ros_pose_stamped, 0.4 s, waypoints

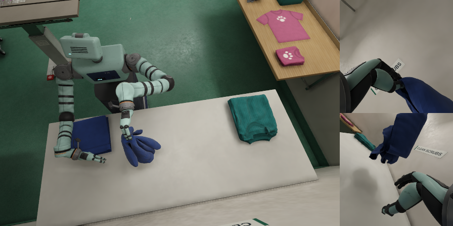R 666 -53 163, 17 41 -89, 40 80 45, 60, tips 13 3 105, 18 75 106, 3 76 105. L 651 199 493, 71 1 -71, -71 -1 -71, 0, tips 13 -29 105, 18 -41 105, 3 -41 107. Base. Camera 829 350 1147, -37 6 -93, 15 99 0
right_pose: {position: {x: 0.6663, y: -0.0535, z: 0.1628}, orientation: {x: 0.221, y: 0.948, z: 0.227, w: 0.036}}
right_gripper: {position: 0.0599}
right_thumb: {thumb_x: 0.0128, thumb_y: 0.0031, thumb_z: 0.1049}
right_index: {index_x: 0.0177, index_y: 0.0754, index_z: 0.1055}
right_middle: {middle_x: 0.0033, middle_y: 0.0758, middle_z: 0.1052}
left_pose: {position: {x: 0.6515, y: 0.1989, z: 0.4930}, orientation: {x: -0.659, y: 0.648, z: -0.270, w: 0.272}}
left_gripper: {position: 0.0000}
left_thumb: {thumb_x: 0.0134, thumb_y: -0.0292, thumb_z: 0.1051}
left_index: {index_x: 0.0179, index_y: -0.0409, index_z: 0.1051}
left_middle: {middle_x: 0.0030, middle_y: -0.0408, middle_z: 0.1067}
base: {forward: 0.0000, left: 0.0000, turn_left: 0.000}

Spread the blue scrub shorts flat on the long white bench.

right_pose: {position: {x: 0.6653, y: -0.0860, z: 0.1618}, orientation: {x: 0.225, y: 0.947, z: 0.228, w: 0.037}}
right_gripper: {position: 0.0601}
right_thumb: {thumb_x: 0.0128, thumb_y: 0.0033, thumb_z: 0.1048}
right_index: {index_x: 0.0177, index_y: 0.0755, index_z: 0.1055}
right_middle: {middle_x: 0.0033, middle_y: 0.0759, middle_z: 0.1052}
left_pose: {position: {x: 0.6507, y: 0.1659, z: 0.4929}, orientation: {x: -0.659, y: 0.648, z: -0.270, w: 0.272}}
left_thumb: {thumb_x: 0.0185, thumb_y: -0.0700, thumb_z: 0.0797}
left_index: {index_x: 0.0139, index_y: -0.0141, index_z: 0.0881}
left_middle: {middle_x: 0.0053, middle_y: -0.0239, middle_z: 0.0958}
base: {forward: 0.0018, left: 0.0301, turn_left: 0.002}
